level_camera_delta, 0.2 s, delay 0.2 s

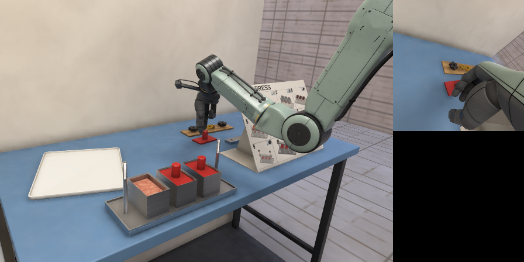R 40 347 1038, 0 100 1, 9 -1 100, 27, tips 19 33 148, 31 79 150, 8 79 150, -13 49 80. Base. Camera 448, 2 33 94, 100 -6 0

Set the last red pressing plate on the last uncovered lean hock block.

R514513571501555499499t500500500i500499500m500500500r500500499 B500500500
